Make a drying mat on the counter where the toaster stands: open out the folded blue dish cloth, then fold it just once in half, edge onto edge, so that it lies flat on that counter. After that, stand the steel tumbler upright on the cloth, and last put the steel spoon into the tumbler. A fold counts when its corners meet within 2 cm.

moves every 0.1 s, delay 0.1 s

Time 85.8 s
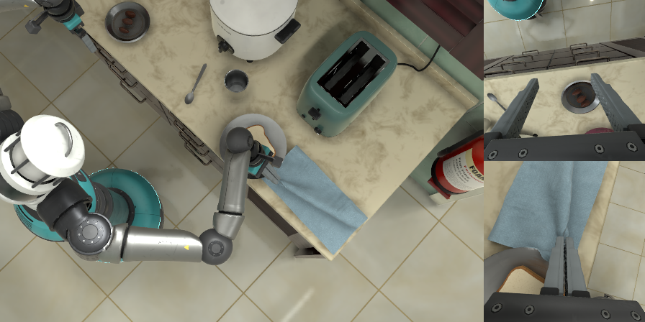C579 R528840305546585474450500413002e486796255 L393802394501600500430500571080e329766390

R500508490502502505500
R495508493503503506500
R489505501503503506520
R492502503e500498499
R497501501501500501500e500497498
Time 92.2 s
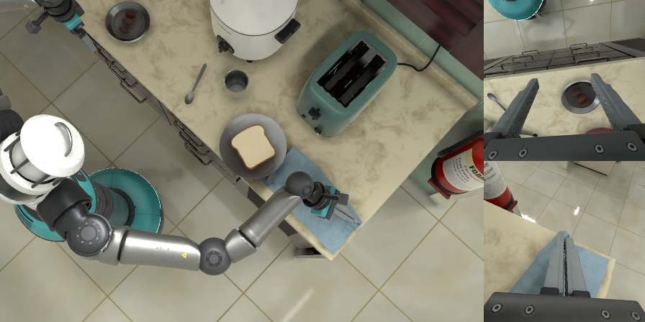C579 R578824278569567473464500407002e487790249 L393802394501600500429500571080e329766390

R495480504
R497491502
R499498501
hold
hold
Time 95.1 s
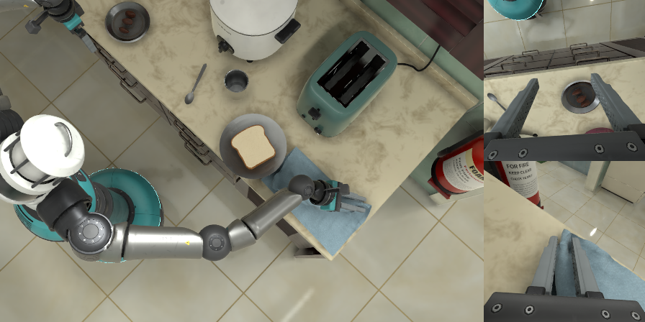C579 R591842289582556490488500401025e486799258 L393802394501600500429500571080e329766390

hold
R499498500500500501500
R498492500
R496485498500501501500
R492482495500503502500
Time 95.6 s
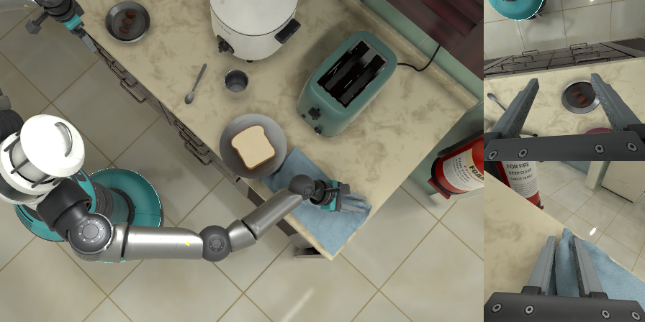C579 R590839288582557489487500401026e486798256 L393802394501600500430500571080e329766390

R489482490501506504500
R486489483501510506500
R484497476501514507500
R483501474502515507500
R484501475501514507500
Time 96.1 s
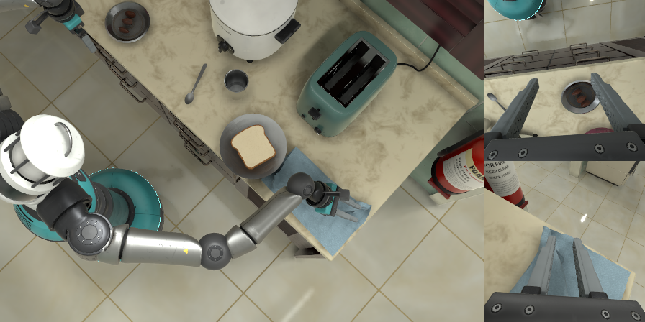C579 R584834280573564478471499404026e486795253 L393802394501600500430500571080e329766390

R488501481501511506500
R492502488501507504500
R496501494
R499500498500501500500
R500500500
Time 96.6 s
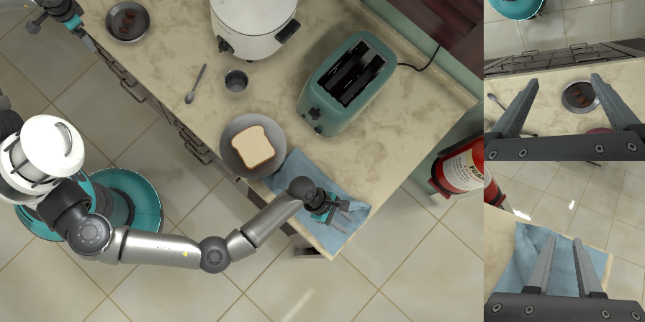C579 R579834273565570469458499409026e486794251 L393802394501600500430500571080e329766390

hold
R500500500499500500508
R501500503499498500500
R502500506500496500500
R503500510500493499500
R504500514500490499500
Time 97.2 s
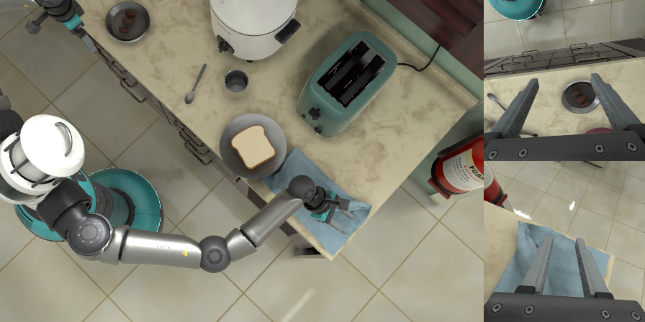C579 R579834274566569471462498408034e486794250 L393802394501600500430500571080e329766390

R504501515499488499500
R504501515499489498500
R503500512500492498500
R502500508500494499500
R501500504
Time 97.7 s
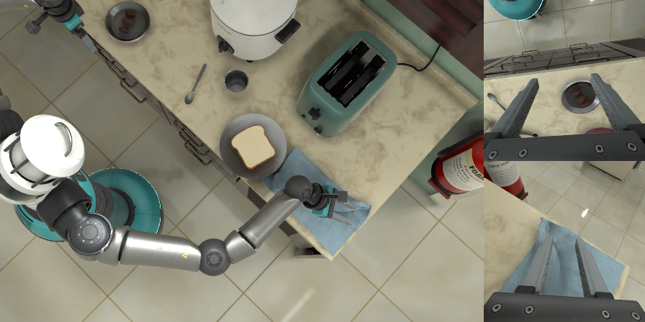C579 R581834282572567483479498402034e486795249 L393802394501600500429500571080e329766390

hold
hold
hold
R501503498500497500486
R501506495500495500500
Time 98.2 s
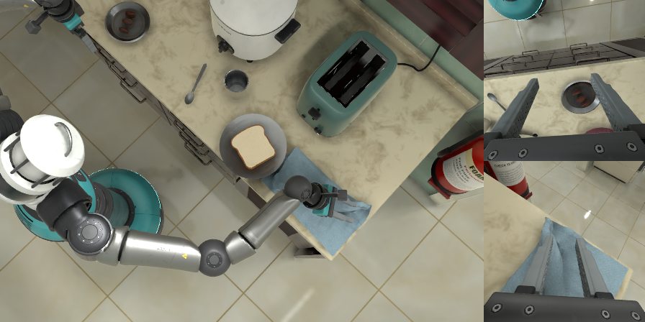C579 R582835282573567485482498402030e486795248 L393802394501600500430500571080e329766390

R502510492501492500500
R502513492501491501500
R502514493501493501500
R501513498500496500500
R501509504500498500500
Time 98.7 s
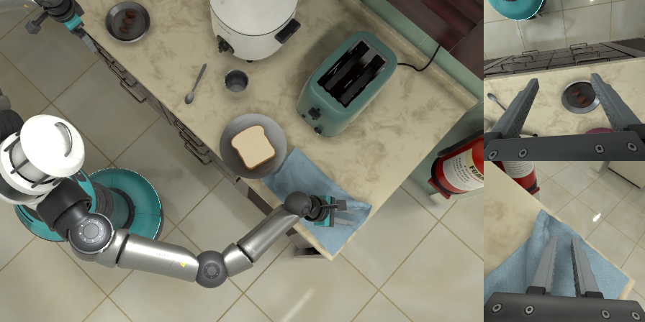C579 R582841279574567495494499400020e484796242 L393802394501600500429500571080e329766390

R501505509
R501502511
R500501510
R500501506
R500500502
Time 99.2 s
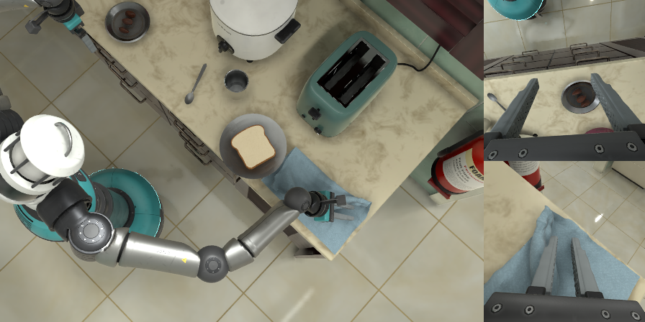C579 R583843283574567495495499400020e485797245 L393802394501600500430500571080e329766390

hold
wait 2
R500500503501500499500
R501500506
R501499508501500498500
R501499508
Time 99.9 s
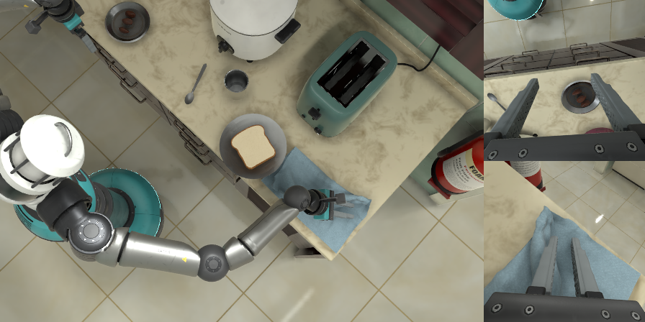C579 R583842285575566496495500400020e485798246 L393802394501600500429500571080e329766390

R500500505501499499500
hold
hold
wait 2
R500501500499500500500
R500503500498500500500
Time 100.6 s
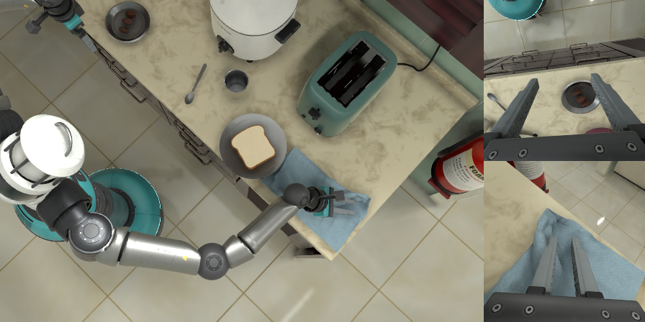C579 R583842287576565497495501400020e485798247 L393802394501600500429500571080e329766390

R500504500498500500500
R500505500e501497502
R500499500e500500500
R500499500
hold
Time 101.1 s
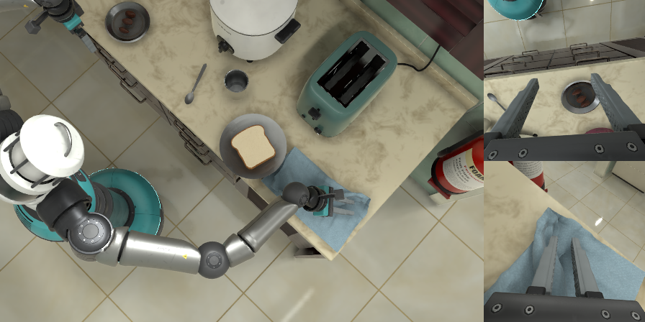C579 R583843287576565496495499400020e485798247 L392802394501600500429500571080e329766390

hold
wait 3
R500500500500500500480
hold
hold
hold
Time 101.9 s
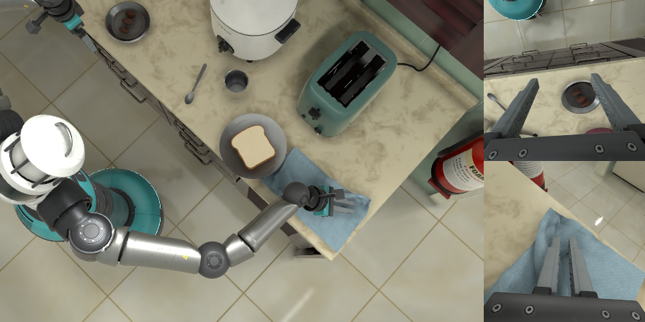C579 R583843287576565496495499400003e485798247 L393802394501600500430500571080e329766390

hold
hold
hold
R499496498
R498491495
R497484491
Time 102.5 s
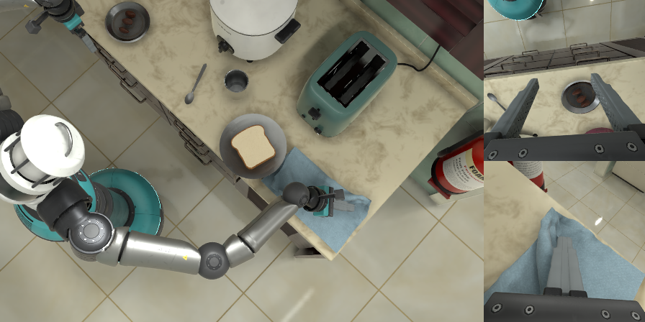C579 R583842286576565496495499400000e485798247 L393802394501600500430500571080e329766390

R496480488
R495478484
R495480484
R497489490
hold
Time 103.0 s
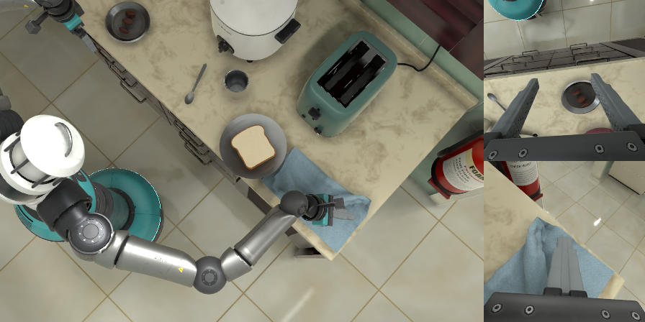C579 R580832279576565496495499400000e484794239 L393802394501600500429500571080e329766390

hold
R500500500
R500500501500501500524
R502504504502501500500
R503510508503501500500
R504516512505502500500
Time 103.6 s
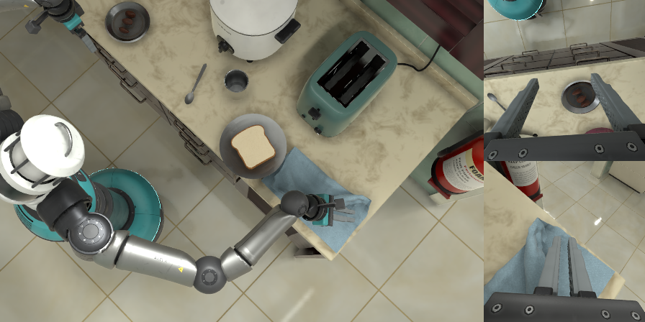C579 R581833281576565496494501400019e484794240 L393802394501600500430500571080e329766390

R505519514506503500500
R504517512505502500500
R502514507
R500507503
hold
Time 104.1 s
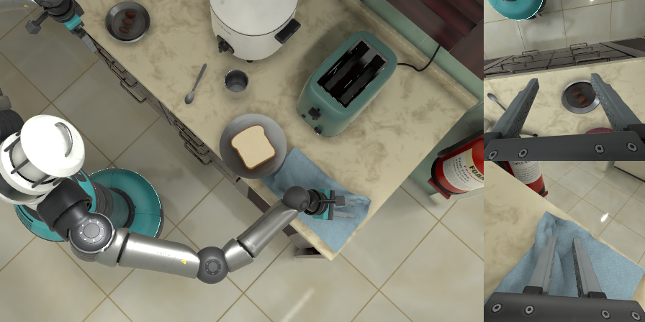C579 R583841285575566498491508401024e485798244 L393802394501600500430500571080e329766390

R500500500
hold
hold
R500501500
R500503500
R500504500
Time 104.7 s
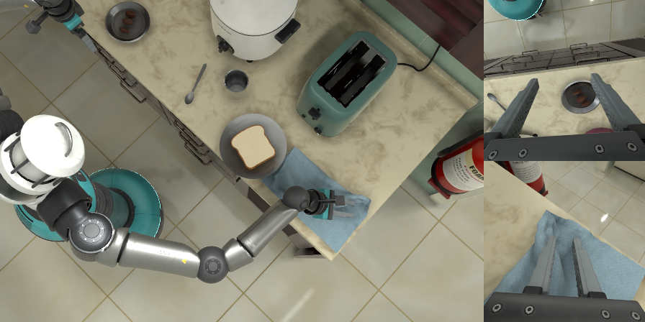C579 R583842286575566498491508401024e485798245 L393802394501600500429500571080e329766390

R500504500
R500504500
R500505500
R500504500
R500500500
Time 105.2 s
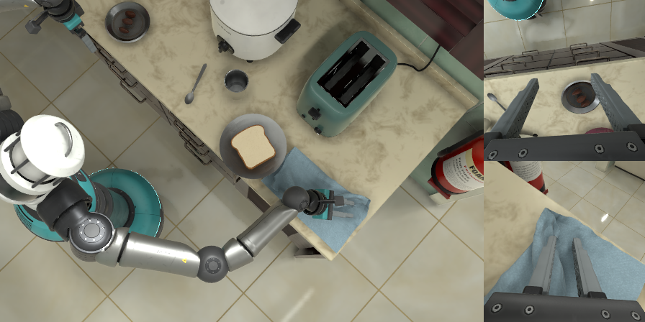C579 R583843286576565499491508401024e485799245 L393802394501600500430500571080e329766390

hold
hold
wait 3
R500501500501501500500
R500501500501501500490
R500501500501500500490
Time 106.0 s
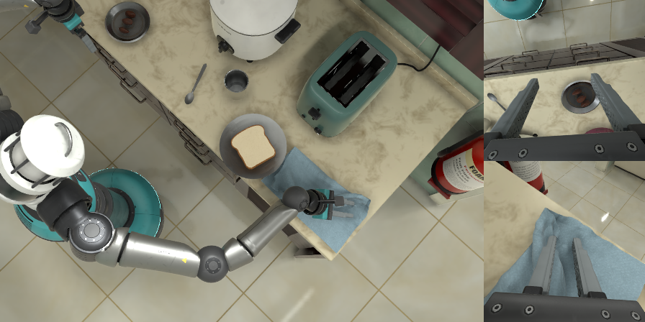C579 R583843286576565498490509401022e485799245 L393802394501600500430500571080e329766390

R500501500500500500490
R500501499500500500493
R500501500500500500494
hold
R500501500500500501495
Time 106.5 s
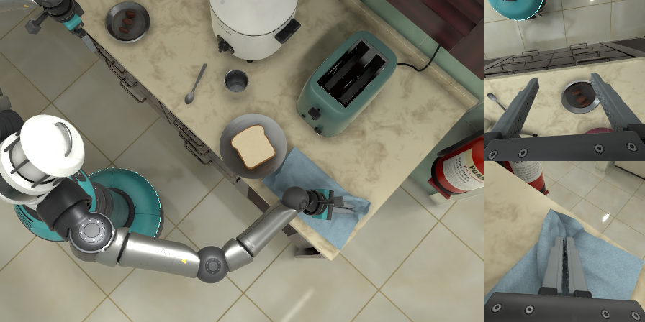C579 R583843286576565499491509401004e485799245 L393802394501600500430500571080e329766390

hold
R500500499
R500496498
R499491495
R497484491
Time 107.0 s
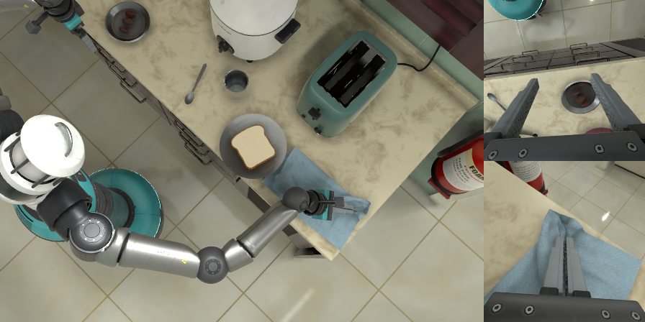C579 R582841285575566499491509401003e485798244 L393802394501600500430500571080e329766390

R496480487
R495479484
R495481485
R497488491
hold
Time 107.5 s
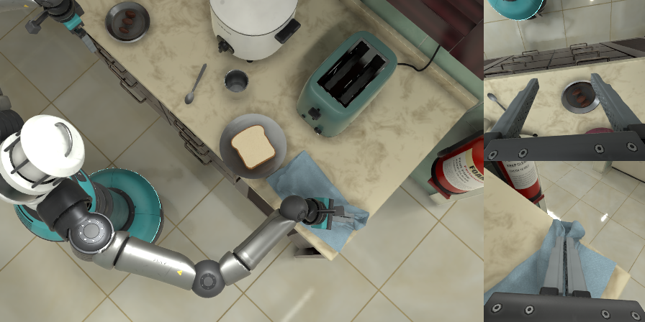C579 R580832278575566499491509401003e483794236 L392802394501600500429500571080e329766390

hold
hold
hold
R504503503499500500500
R508506508
R511510512498500499500
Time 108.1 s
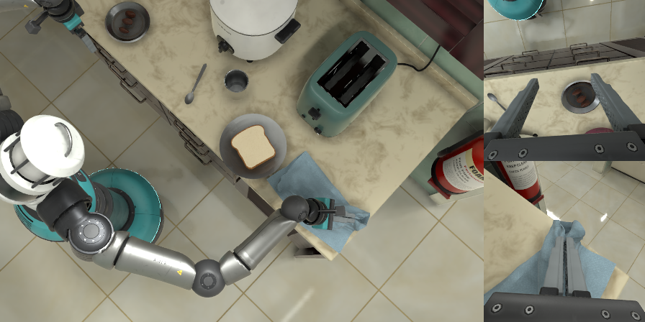C579 R582833279575566498491508401003e484795239 L393802394501600500430500571080e329766390

R512513513
R511516511
R509518507500499500500
R504516502
R501512500500500500529
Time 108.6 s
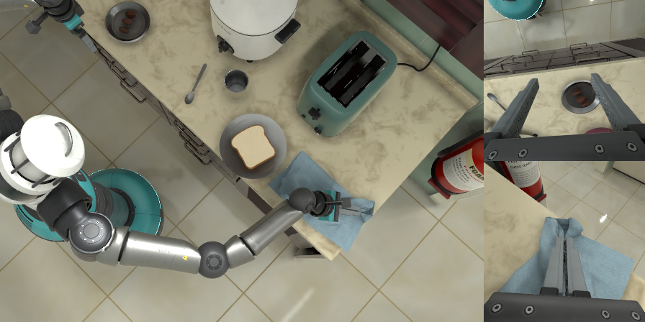C579 R587841284576565498491507401003e485798248 L393802394501600500430500571080e329766390

R500506499
hold
R500500500
hold
hold
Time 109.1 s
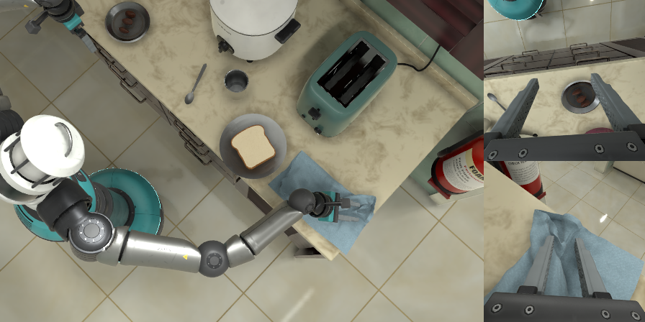C579 R587843284576565498491507401032e485799248 L393802394501600500429500571080e329766390

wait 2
R499499500
R498493500498501500500
R498486500496503500500
R497482501495504501500
R497483500495503501500
R498489499497502500500
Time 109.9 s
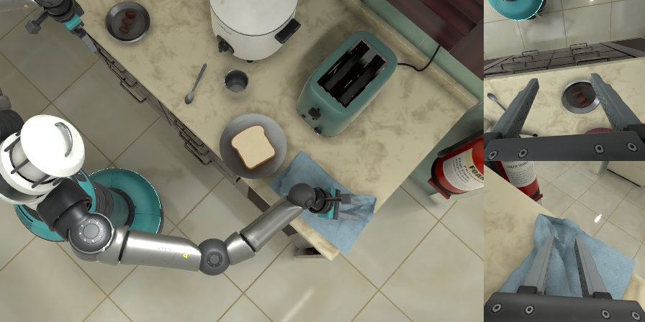C579 R586837284575566491487501401032e486796250 L393802394501600500430500571080e329766390

hold
hold
hold
R498503501500498500495
R494506503500496501500
R491509505499493501500
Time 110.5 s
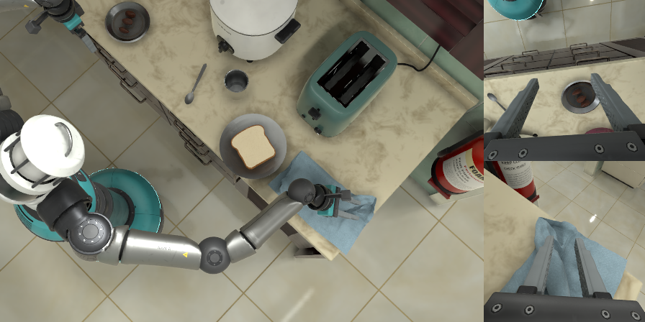C579 R584836284575566491488499401027e486797249 L393802394501600500430500571080e329766390

R489511506499492501500
R490510505499493502500
R492508504499495502500
R496504502500497501500
hold
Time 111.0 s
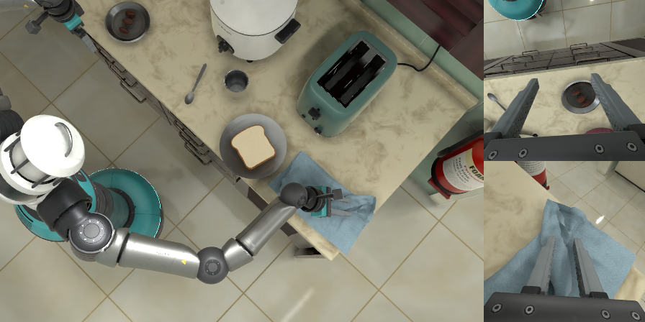C579 R580841287574567498499497400027e485798243 L393802394501600500430500571080e329766390

hold
hold
R500501500
R500503500
R500504500
R500505500
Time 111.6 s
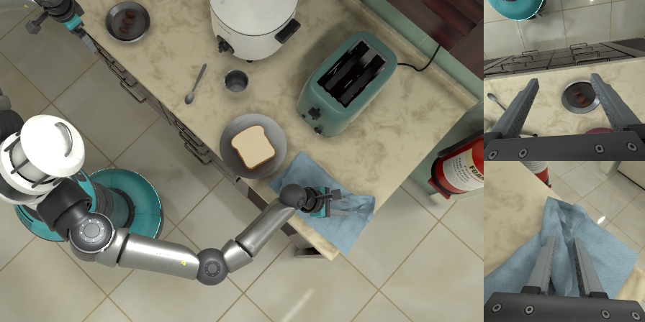C579 R580842287574567499500498400027e485798243 L393802394501600500430500571080e329766390

R500505500
R500505500
R500500500
hold
hold
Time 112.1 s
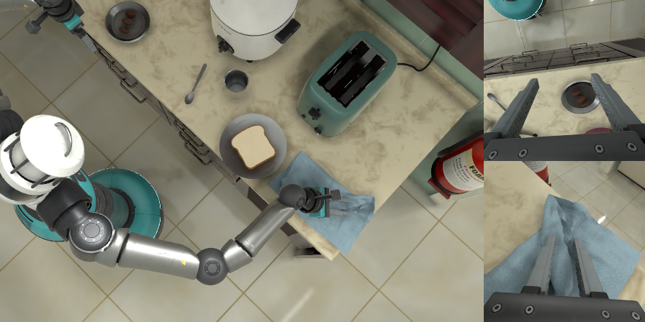C579 R580843287574567499500498400027e484798244 L393802394501600500429500571080e329766390

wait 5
R500500500500500500490
R500501500500500500490
R500501500500500500490
R500500500500500500492
R500500500500500500493
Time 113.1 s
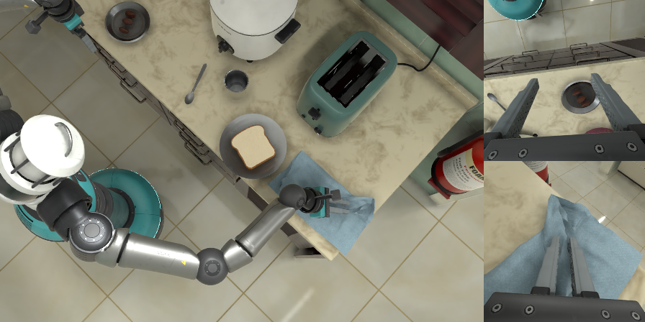C579 R580843287574567499500498400008e484798244 L393802394501600500430500571080e329766390

hold
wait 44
R500499500
R500493499
R500486497
R500476494
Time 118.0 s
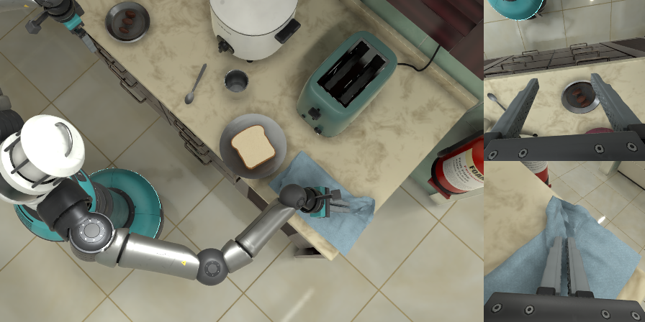C579 R580841287574567499500498400007e484798243 L393802394501600500430500571080e329766390

R501469492
R501468491
R500472490
R500483493
hold
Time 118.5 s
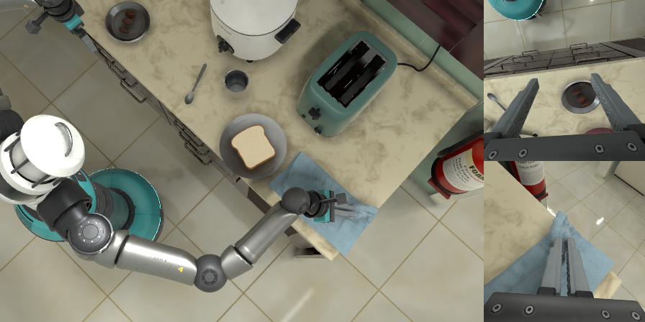C579 R580825282574567499500498400006e484792239 L393802394501600500429500571080e329766390

hold
hold
R500500500
hold
hold
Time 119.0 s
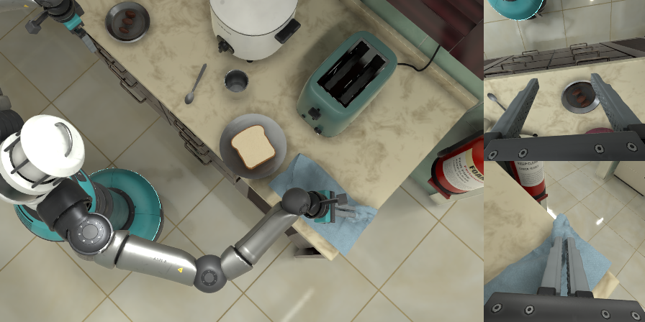C579 R580825282574567499500498400006e484792239 L393802394501600500430500571080e329766390

hold
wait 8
R503507504501501498500
R505514509501502496500
R507521514500502496490
R509524517499502496500
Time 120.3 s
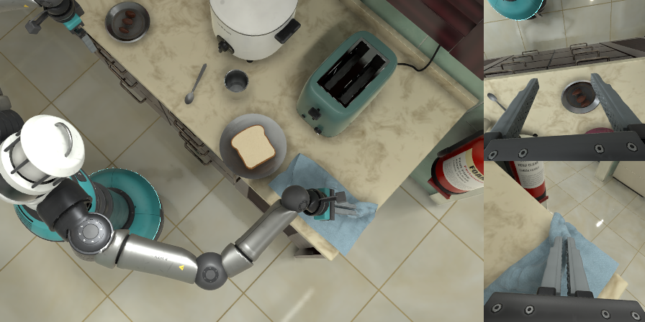C579 R581829285576564498498499400005e484794241 L393802394501600500430500571080e329766390

R510525519499502497500
R510522519499502498500
R509517516
R507512513500500499525
R504506508500500499500
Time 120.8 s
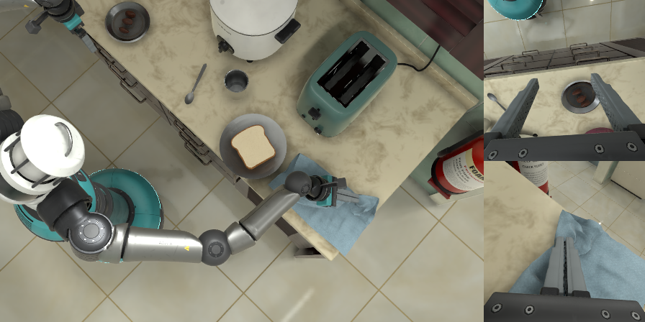C579 R587841294579562495495498400002e486800257 L393802394501600500430500571080e329766390

hold
hold
hold
hold
hold
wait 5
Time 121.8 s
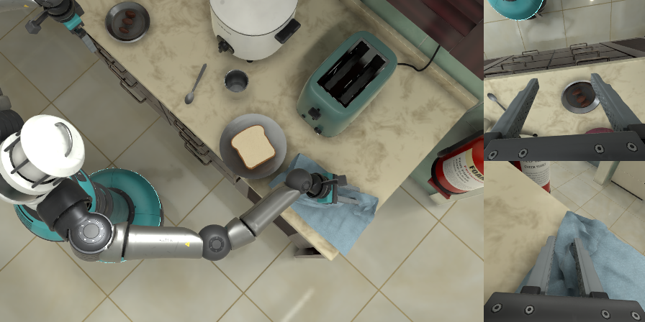C579 R587842295579561495495498400027e486800258 L393802394501600500429500571080e329766390

hold
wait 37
R500499500500500500509
R500493501
R499486501500500500513
R497479499500501501500
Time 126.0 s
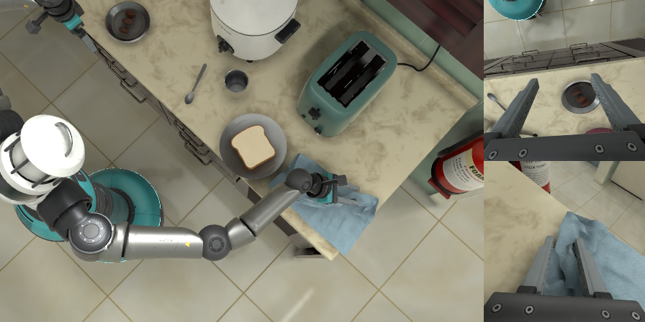C579 R587840295579561495495498400040e486799258 L393802394501600500429500571080e329766390

R495476494500503502500
R491479484501507504500
R488484476501509505500
R489489477501508505500
R492493484501506504500
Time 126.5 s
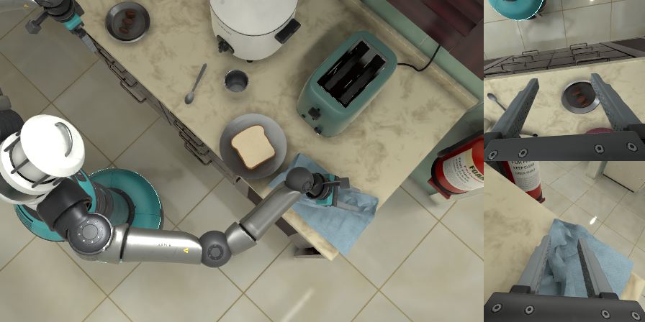C579 R583830288574566488485498401040e486795252 L393802394501600500429500571080e329766390

R496497492
R499499498500501501500
hold
hold
hold
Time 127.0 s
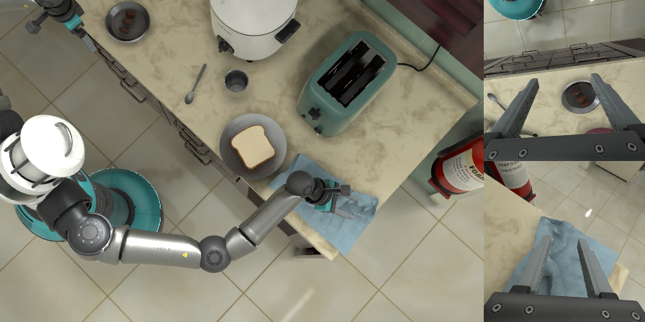C579 R581828285572568485481498402040e486794251 L393802394501600500430500571080e329766390

hold
R503505499499503499485
R506510498499505498500
R510515498499508497500
R512518497499510497500
R510516498499509497500
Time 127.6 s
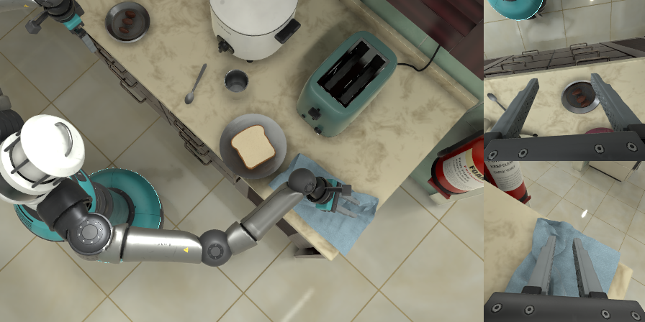C579 R584833284572566478472498404025e487796260 L393802394501600500430500571080e329766390

R507511498499507498500
R504505498500504499500
hold
hold
hold
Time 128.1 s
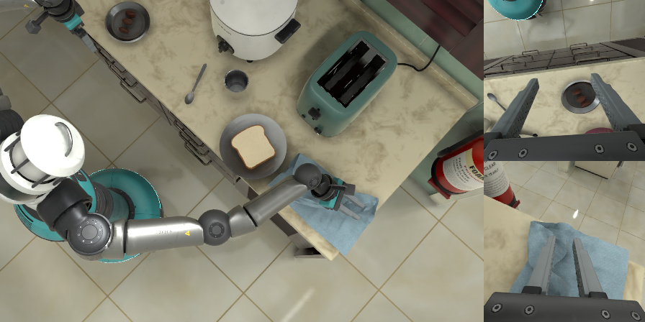C579 R587837283571564471464498407025e486796267 L393802394501600500429500571080e329766390

R501504499e499498499
R502507499e499498502
R502508499e499500504
R502508499e498501504
R501505499e499501502
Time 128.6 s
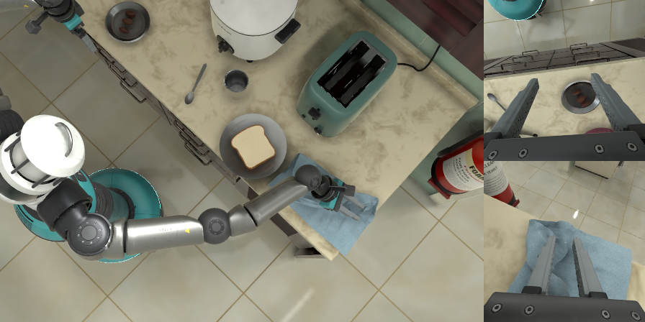C579 R588840283571564471464498407025e486796268 L393802394501600500430500571080e329766390

Re499499499
hold
R501500500500500499500
hold
hold
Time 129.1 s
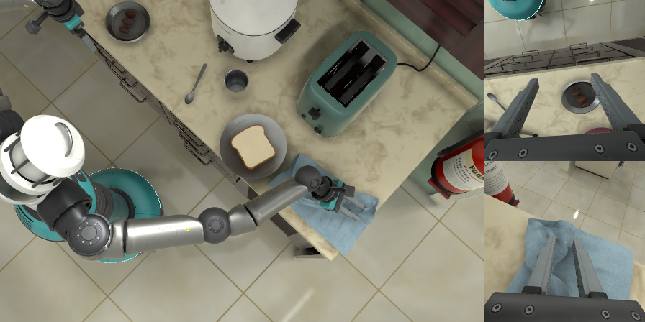C579 R588841283571564471464498407025e486796268 L393802394501600500430500571080e329766390

hold
R499502500
R500504500
R500505499
R500505500
R500505500
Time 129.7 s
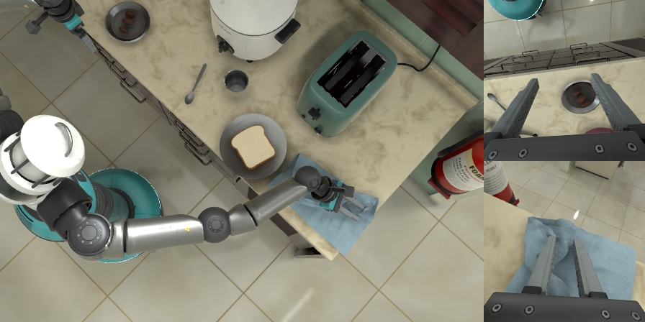C579 R588843283571564471464498407025e486797269 L393802394501600500429500571080e329766390

R500505500
R500504500
R500500500
hold
hold
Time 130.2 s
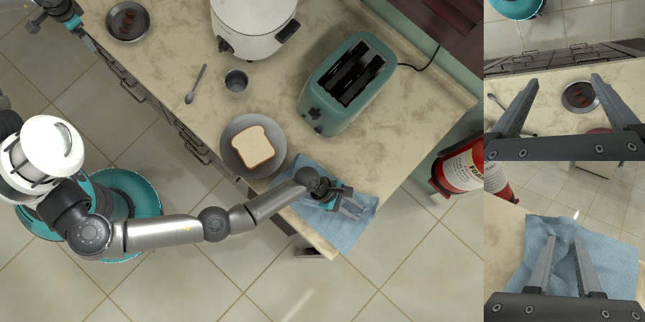C579 R588844283572564471464498407025e486797269 L393802394501600500430500571080e329766390

hold
hold
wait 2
R500501500500500500475
hold
hold
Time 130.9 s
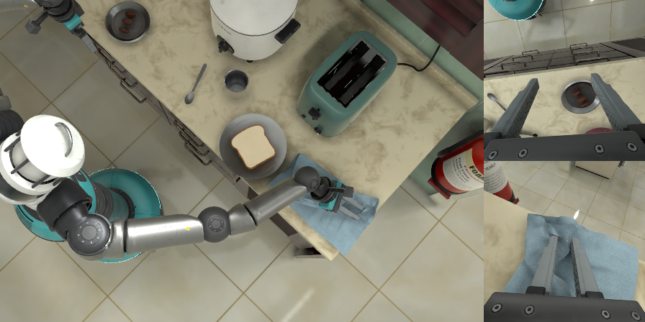C579 R588844283572564471464498407011e486797269 L393802394501600500429500571080e329766390

hold
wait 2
R500500500
R500497499
R499494497
R498489495
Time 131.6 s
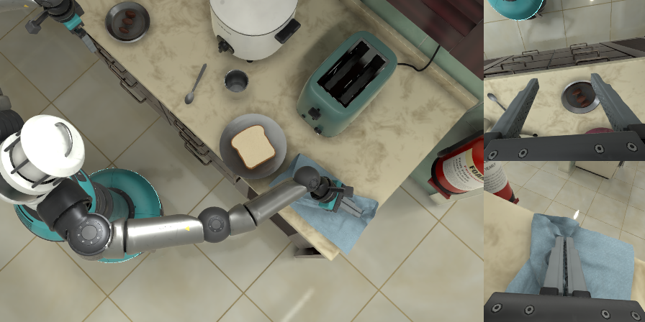C579 R588843283571564471464498407002e486797269 L393802394501600500430500571080e329766390

R497486493
R496485491
R496487492
R498492495
hold
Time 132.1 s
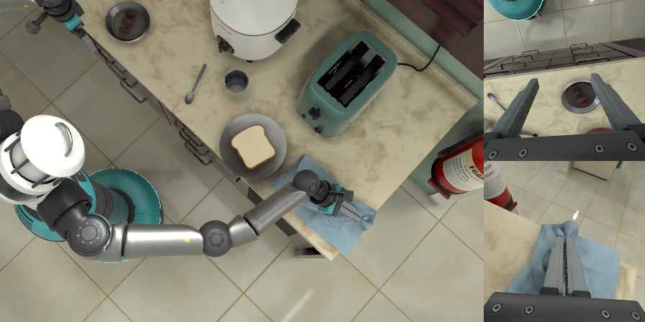C579 R586836279572564471464498407002e487794259 L393802394501600500429500571080e329766390

hold
hold
R501506503501499500500
R502512506502499500500
R503515506
R502513504501500500500
